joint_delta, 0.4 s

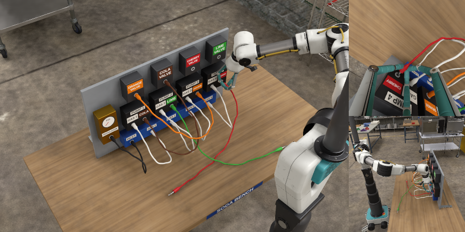R joints 91 58 -111 99 77 -60 -45, 641 -370 172, 24 0 -97, -2 100 0, 6, tips 0 -16 198, 3 5 197, -6 4 197. Torso joints 469. Base. Camera -272 755 1492, 51 -45 -73, -67 -74 -1

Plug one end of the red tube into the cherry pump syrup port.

R506481488469516512485549t500546475i474464477m528472481 B500500500
